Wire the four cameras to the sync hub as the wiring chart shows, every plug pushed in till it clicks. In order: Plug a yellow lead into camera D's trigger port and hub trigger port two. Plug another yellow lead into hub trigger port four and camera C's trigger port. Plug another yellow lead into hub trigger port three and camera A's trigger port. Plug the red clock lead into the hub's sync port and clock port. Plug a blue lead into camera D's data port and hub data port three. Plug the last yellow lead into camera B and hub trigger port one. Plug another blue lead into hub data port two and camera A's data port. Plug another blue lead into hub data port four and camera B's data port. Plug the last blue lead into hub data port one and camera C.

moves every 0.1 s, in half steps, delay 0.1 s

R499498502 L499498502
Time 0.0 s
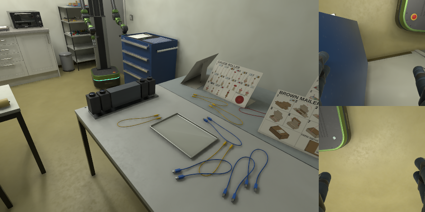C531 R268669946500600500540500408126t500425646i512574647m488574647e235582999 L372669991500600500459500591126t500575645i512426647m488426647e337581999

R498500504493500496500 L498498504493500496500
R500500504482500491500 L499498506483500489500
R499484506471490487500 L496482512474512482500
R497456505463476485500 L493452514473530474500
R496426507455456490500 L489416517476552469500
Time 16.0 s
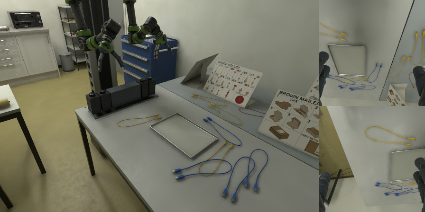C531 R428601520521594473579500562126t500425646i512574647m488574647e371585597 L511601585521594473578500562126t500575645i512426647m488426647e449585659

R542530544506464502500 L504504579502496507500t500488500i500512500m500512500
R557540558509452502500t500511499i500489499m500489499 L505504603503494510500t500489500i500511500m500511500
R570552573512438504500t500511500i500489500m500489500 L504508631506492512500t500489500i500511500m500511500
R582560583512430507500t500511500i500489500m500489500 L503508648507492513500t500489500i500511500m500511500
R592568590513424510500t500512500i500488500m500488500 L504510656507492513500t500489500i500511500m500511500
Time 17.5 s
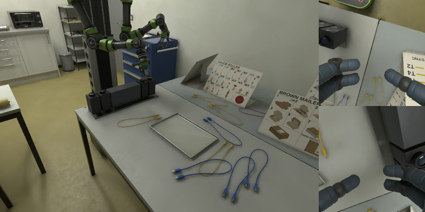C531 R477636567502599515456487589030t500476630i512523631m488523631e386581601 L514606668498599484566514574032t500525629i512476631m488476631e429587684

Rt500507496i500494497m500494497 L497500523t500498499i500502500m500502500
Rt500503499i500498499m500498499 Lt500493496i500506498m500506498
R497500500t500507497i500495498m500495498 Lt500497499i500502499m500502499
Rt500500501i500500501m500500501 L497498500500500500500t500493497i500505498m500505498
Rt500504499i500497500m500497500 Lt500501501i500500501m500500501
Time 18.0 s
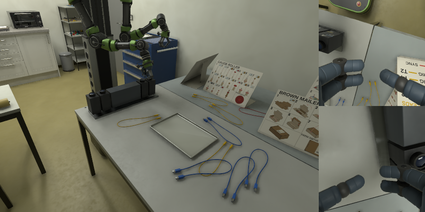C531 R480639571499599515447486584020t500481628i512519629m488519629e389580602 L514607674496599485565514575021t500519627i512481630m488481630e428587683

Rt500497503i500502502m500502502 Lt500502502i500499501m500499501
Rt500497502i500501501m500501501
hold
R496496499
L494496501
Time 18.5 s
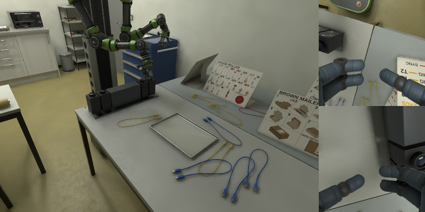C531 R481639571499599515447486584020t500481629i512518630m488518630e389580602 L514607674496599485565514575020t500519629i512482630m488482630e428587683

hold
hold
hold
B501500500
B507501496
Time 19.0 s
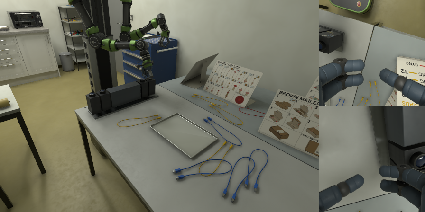C531 R480639571499599515447486584021t500480629i512518630m488518630e389580602 L514606674496599485565514575021t500520629i512482630m488482630e428587683

B518502490
L501500496 B530503484
R503504492502500501500 B541504479
B548505475
B551506473
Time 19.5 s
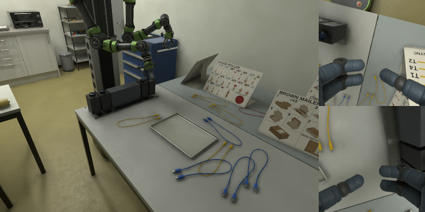C531 R485638556500599515451487586021t500480629i512518630m488518630e394580593 L523606657496599485569514571021t500520629i512482630m488482630e437587672

B550505474
B545504476
B537504480
B526503485
B514502492
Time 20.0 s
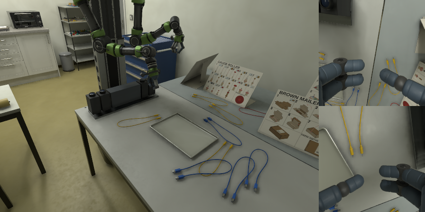C531 R492639529501599516459486590021t500480629i512518630m488518630e405580574 L540606627494599486575514565021t500520629i512482630m488482630e454587649

hold
hold
hold
R498500499
hold
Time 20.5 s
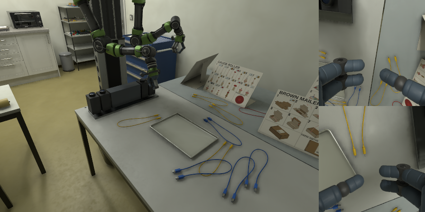C531 R492638528501599515460486590021t500480629i512518630m488518630e406580572 L540606625494599485575514564021t500520629i512482630m488482630e457587646

hold
hold
hold
hold
hold
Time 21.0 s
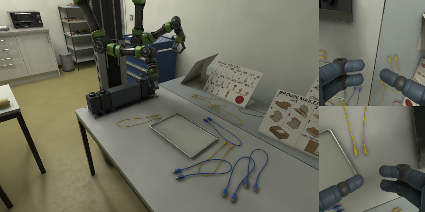C531 R492639527501599516460486590021t500480629i512518630m488518630e406580571 L541606624494599485575514564021t500520629i512482630m488482630e457587646

hold
hold
R498504499 L498504499
R497514501e500516500 L497514501e500516500
R497530501e500532500 L496530502e500534500
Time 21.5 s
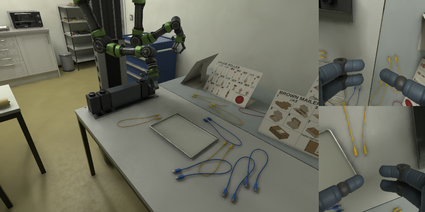C531 R492639527501599516460486590021t500480629i512518630m488518630e406580571 L541607624494599485575514564021t500520629i512482630m488482630e457587646

R496546502e500548500 L496546502e500548500
R497560501e501550498 L497558501e497552501
R497562501e501550498 L497560501e496550502
R497556501e501550498 L497556501e497550501
R497548501e500550500 L497550501e500550500
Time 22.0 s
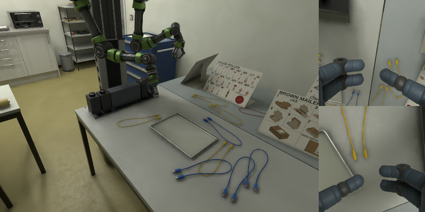C531 R492651527501599516460486590021t500480629i512518630m488518630e406589571 L541618625494599485575514564021t500520629i512482630m488482630e456596646

R497548501e500550500 L497548501e500550500
R497546501e501550498 L497546501e503550499
R499546502e501550498 L497546501e503550499
R499546502e501550498 L497548501e503550499
R499544502e501550498 L497544501e503550499
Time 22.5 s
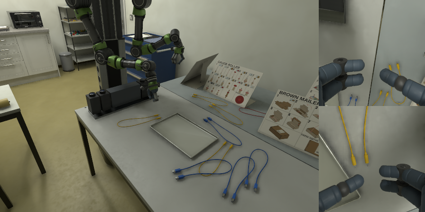C531 R492662528501599516460486590021t500480629i512518630m488518630e406600571 L541629625494599485575514564021t500520629i512482630m488482630e456607646

R497532501e500546500 L497532501e508548498
hold
hold
hold
hold
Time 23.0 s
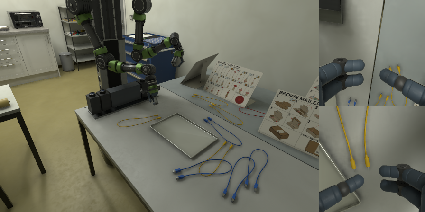C531 R492667528501599516460486590021t500480629i512518630m488518630e406608571 L541634624494599485575514564021t500520629i512482630m488482630e457616646

hold
R504506505497500498500
R510516510492500498500
R517536514485500494500
R518552513480502491500
R517560507483502490500
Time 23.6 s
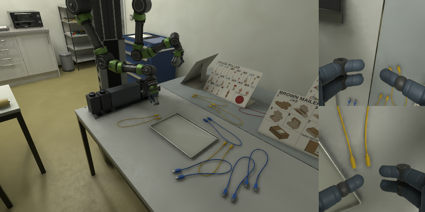C531 R494670529502599511460490591021t500480629i512518630m488518630e406608573 L540635624494599485575514564021t500520629i512482630m488482630e457615646

R513558505488502493500
R508548502
R502538501
R497522501
R497510501
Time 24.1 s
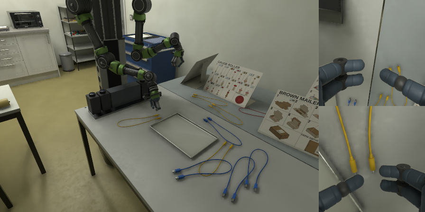C531 R497682529506600503461500592021t500480629i512518630m488518630e407608574 L541635624494599485575514564021t500520629i512482630m488482630e457615646

hold
hold
hold
R500508504500498500500
R502520508500496500500
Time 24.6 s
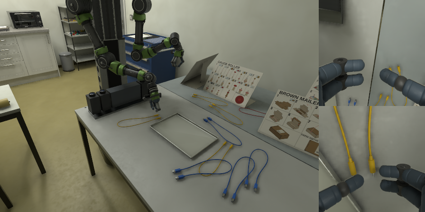C531 R497683530506600503461500592021t500480629i512518630m488518630e408608574 L540635625494599485575514564021t500520629i512482630m488482630e457615646

R501536505
R500544500500496500500
R498540496
R496532495
R496518495498500499500
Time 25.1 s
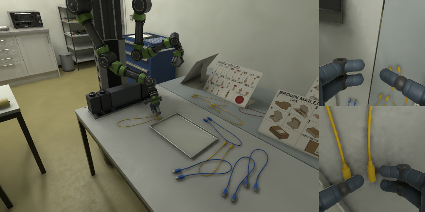C531 R497691530506600503458499591021t500480629i512518630m488518630e410606573 L541635624494599485575514564021t500520629i512482630m488482630e457615646

R497506498
R497500501
hold
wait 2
R500500500
R498502499
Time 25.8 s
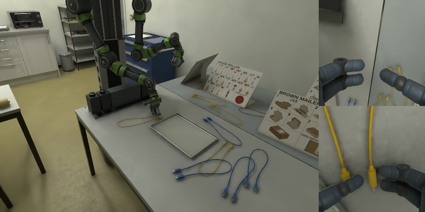C531 R497693529506600503458500591021t500480629i512518630m488518630e411606573 L540635625494599485575514564021t500520629i512482630m488482630e457615646

R497506501
R497506501
R497506501
R499506502
R497506501
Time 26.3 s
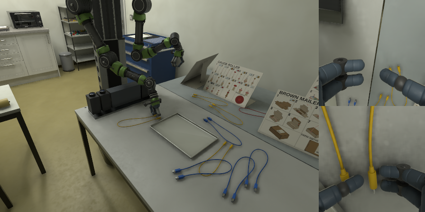C531 R497694529506600503458500591021t500480629i512518630m488518630e412606572 L541635624494599485575514564021t500520629i512482630m488482630e457615646

R497506501
R497506501
R497498501
hold
Rt500499501
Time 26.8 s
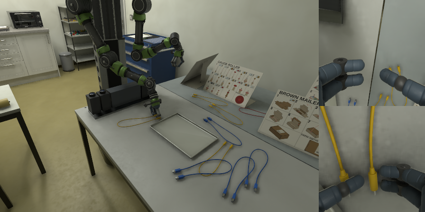C531 R498695529506600502458501591020t500481629i512518630m488518630e412605572 L540635625494599485575514564021t500520629i512482630m488482630e457615646

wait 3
Ri500499500m500499500
Rt500505500i500495500m500495500
R497500501502502501500
Rt500505500i500495500m500495500
Rt500505500i500495500m500495500
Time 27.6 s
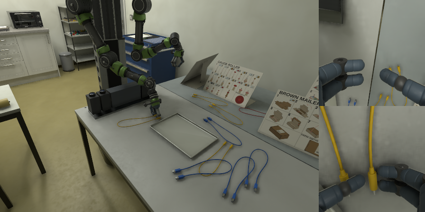C531 R497695529506600503458500591015t500483629i512515630m488515630e412605572 L541635624494599485575514564021t500520629i512482630m488482630e457615646

Rt500505500i500495500m500495500
Rt500505500i500495500m500495500
Rt500502499i500499499m500499499
Rt500506496i500496497m500496497
Rt500510493i500492495m500492495
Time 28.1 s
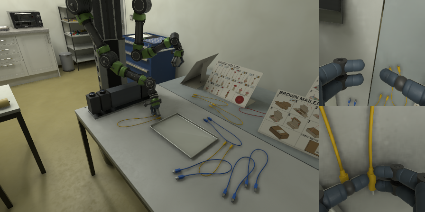C531 R497695529506600503459499591006t500488630i512511631m488511631e413605572 L540635625494599485575514564021t500520629i512482630m488482630e457615646

Rt500510493i500492495m500492495
Rt500507496i500494497m500494497
R497496501499498497500m500494497 L498500499500496500500
R497490501496496495500 L501502494499488502500
R496482502493490496500 L506508482500476504500
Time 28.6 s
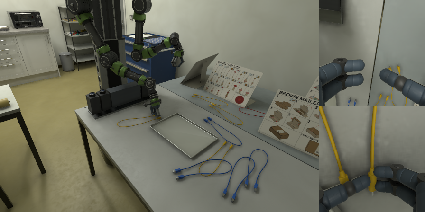C531 R497695529506600503459500591004t500489628i512511630m488511630e412605572 L541635624494599485575514565021t500520629i512482630m488482630e457615646

R496472507488482497500 L511516460499460506500
R495464509484474500500 L516528436494444503500
R494460510481466505500 L522540409485432494500
R494452510477464508500 L524546394474426485500
R498444511476466505500 L519548391464422482500
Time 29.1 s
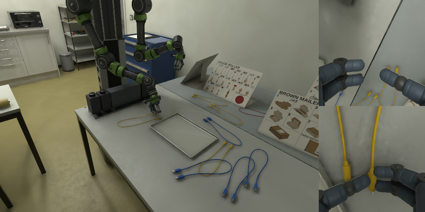C531 R497689531507600495446508584004t500489628i512511630m488511630e406609576 L544640614498598480550518585021t500520629i512482630m488482630e464616644

R502432513478470499500 L509546399457420487500
R506416513480476491500 L495544409452418495500
R510398515479480484500t500508495i500493496m500493496 L480540422451418504500
R506382513476480482500t500509495i500492496m500492496 L462536434452418512500
R502368513472476481500t500510494i500491496m500491496 L444532445456418516500
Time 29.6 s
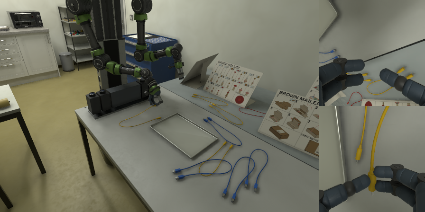C531 R498673533512597480429522567004t500489628i512511630m488511630e397612580 L546650591524588459497543590021t500520629i512482630m488482630e464616645

R497360512467472486500i500491495 L430526457461416524500
R495354513462472485500m500491495 L421524469468416528500
R495344513462474483500 L418526474477418533500
R495338513464478475500 L422534476486424533500
R496334511470482469500 L432540477497432533500
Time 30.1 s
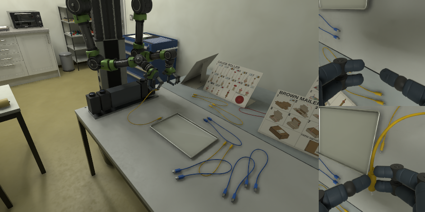C531 R499642535529587460423546544003t500490628i512511631m488510630e385615584 L533656582539581457440558555021t500520629i512482630m488482630e457615651

R495334509474486462500 L444544481505442528500
R497332510473488459500 L456544484505452519500
R492336514473490459500 L468538491505464512500
R485340522470494464500 L481522496
R476352530468496468500
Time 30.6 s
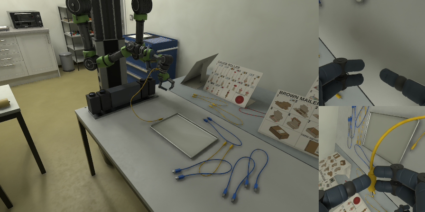C531 R498605537555565448435573522003t500490628i512511631m488510630e378616586 L521666578539589475413544522021t500520629i512482630m488482630e458615653

R467370537468496472500
R462386543471494474500
R463398544475492476500
R467408541476490477500
R477414533475492479500
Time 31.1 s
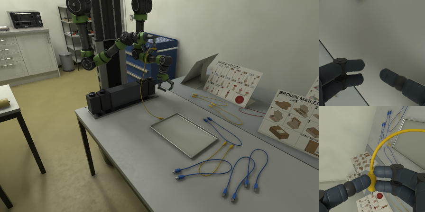C531 R493578544568541439450587503003t500490627i512511631m488510630e373616587 L520667578538589477412543520021t500520629i512482630m488482630e458615653

R481422526476494482500
R481430526475498483500
R476440530475500488500
R468454535477502492500
R467466534480502495500
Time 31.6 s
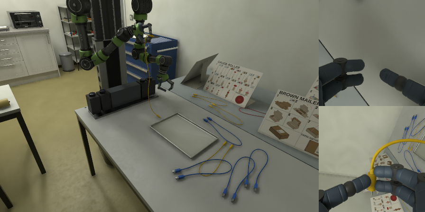C531 R488559551575518436464592483003t500490627i512511631m488510630e370616588 L520667578538589477412543520021t500520629i512482630m488482630e458615653

R469478533485500498500
R476486525489500498500
hold
R493498508
hold
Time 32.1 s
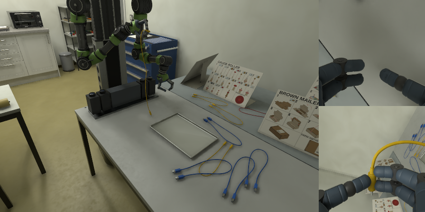C531 R482554557575509435466590473003t500490627i512511631m488510630e365616587 L520667578538589477412543520021t500520629i512482630m488482630e458615653

hold
R497498501
hold
hold
hold
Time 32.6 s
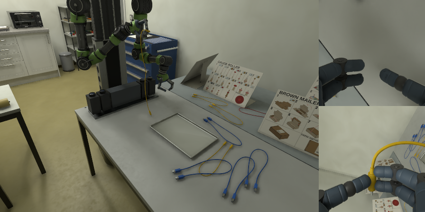C531 R482554557575509434466590473003t500490627i512511631m488510630e365616587 L520667578538589477412543520021t500520629i512482630m488482630e458615653

R496502484505506499500
R489504464512512495500
R482510434518522492500
R476514413523530488500
R472518392524540486500
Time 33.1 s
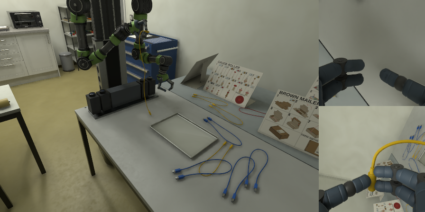C531 R481555551571511431467592481003t500490627i512511631m488510630e366616587 L520667578538589477412543520021t500520629i512482630m488482630e458615653

R468520380525544484500
R467520377521548487500
R465522376521548491500
R466524379522550494500
R466526379524552495500
